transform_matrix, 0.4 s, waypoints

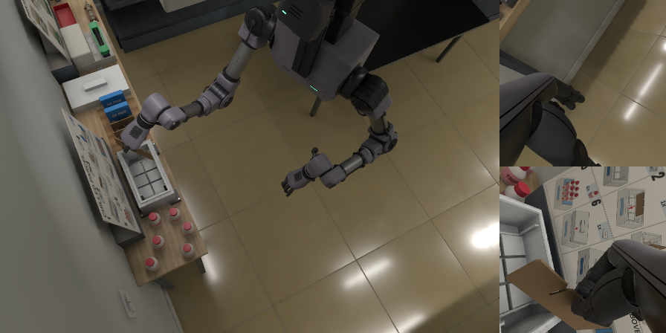R 619 -351 1054, 15 -39 -91, 97 23 6, 0, tips 14 38 124, 21 51 126, 5 53 124, -12 43 56, -28 40 50. L 241 204 872, -22 25 -94, -67 66 33, 96, tips 15 12 123, 26 -105 124, 5 -106 125, -16 -106 122, -40 -102 103. Base. Camera 856 296 2369, -33 -18 -93, -63 77 7
right matrix: -0.187 0.971 0.150 0.619 0.891 0.232 -0.391 -0.351 -0.414 0.060 -0.908 1.054; gripper: 0.000; thumb: 0.014 0.038 0.124; index: 0.021 0.051 0.126; middle: 0.005 0.053 0.124; ring: -0.012 0.043 0.056; little: -0.028 0.040 0.050
left matrix: -0.708 -0.673 -0.216 0.241 -0.706 0.662 0.252 0.204 -0.027 0.330 -0.943 0.872; gripper: 0.096; thumb: 0.015 0.012 0.123; index: 0.026 -0.105 0.124; middle: 0.005 -0.106 0.125; ring: -0.016 -0.106 0.122; little: -0.040 -0.102 0.103
base: 0.000 0.000 0.000

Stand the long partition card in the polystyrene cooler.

right matrix: 0.250 0.967 -0.055 0.644 0.872 -0.250 -0.422 -0.297 -0.421 0.057 -0.905 1.054; thumb: 0.016 0.050 0.120; index: 0.021 0.048 0.124; middle: 0.005 0.050 0.123; little: -0.027 0.040 0.051
left matrix: -0.707 -0.673 -0.216 0.241 -0.707 0.662 0.250 0.204 -0.026 0.329 -0.944 0.872
